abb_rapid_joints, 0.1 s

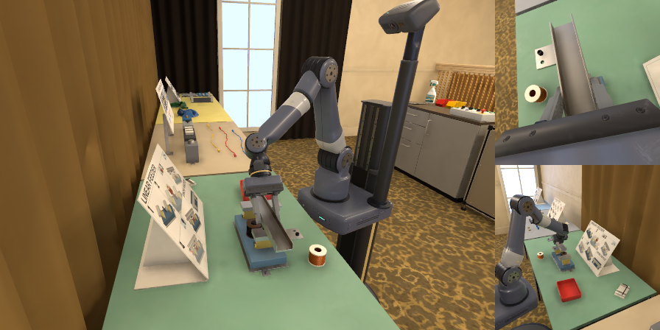R joints -8 29 94 52 51 80, 511 203 140, 18 64 -75, 97 -26 0, 45. Torso joints 491. Base. Camera 900 779 586, -45 -81 -38, -88 48 2
MoveAbsJ [-8.1,29.3,94.4,52.4,50.6,80.4], vmax, fine, tool0;
g_MoveTo 44.9;
Set_torso [491.5];
Set_base [0.0,0.0,0.0];

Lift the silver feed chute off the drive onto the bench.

MoveAbsJ [-14.5,30.6,92.2,52.7,47.0,85.5], vmax, fine, tool0;
g_MoveTo 35.0;
Set_base [0.0,-0.2,0.0];
